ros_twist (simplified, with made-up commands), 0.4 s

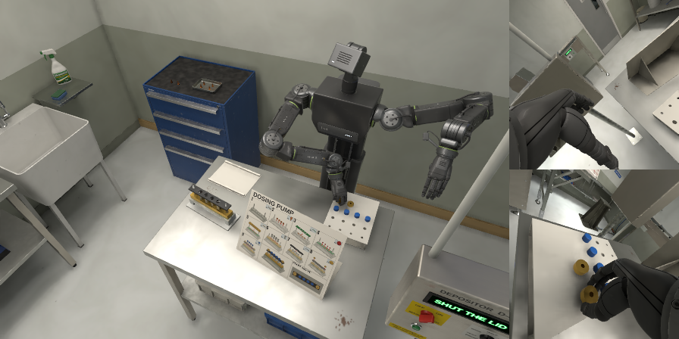R 318 114 966, -1 -1 -100, 71 70 -1, 25, tips 13 20 104, 20 57 106, 5 57 105, -8 34 55, -17 33 50. L 391 414 1302, 0 0 -100, -100 0 0, 81, tips 13 10 103, 18 -89 104, 3 -90 105, -11 -90 102, -24 -88 86. Base. Camera 1322 306 2197, -58 -38 -72, -50 87 -5

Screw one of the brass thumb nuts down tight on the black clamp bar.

right_twist: {linear: {x: 0.008, y: -0.018, z: 0.037}, angular: {x: 0.00, y: 0.00, z: -0.02}}
right_gripper: {position: 0.008}
right_thumb: {thumb_x: 0.000, thumb_y: 0.016, thumb_z: -0.004}
right_index: {index_x: -0.001, index_y: -0.010, index_z: -0.002}
right_middle: {middle_x: 0.002, middle_y: -0.008, middle_z: -0.002}
right_ring: {ring_x: 0.000, ring_y: 0.000, ring_z: -0.008}
right_little: {little_x: 0.002, little_y: 0.000, little_z: -0.007}
left_twist: {linear: {x: 0.000, y: 0.000, z: 0.000}, angular: {x: 0.00, y: 0.00, z: 0.00}}
left_gripper: {position: 0.081}
left_thumb: {thumb_x: 0.000, thumb_y: 0.000, thumb_z: 0.000}
left_index: {index_x: 0.000, index_y: 0.000, index_z: 0.000}
left_middle: {middle_x: 0.000, middle_y: 0.000, middle_z: 0.000}
left_ring: {ring_x: 0.000, ring_y: 0.000, ring_z: 0.000}
left_little: {little_x: 0.000, little_y: 0.000, little_z: 0.000}
cmd_vel: {linear: {x: 0.000, y: 0.000}, angular: {z: 0.000}}
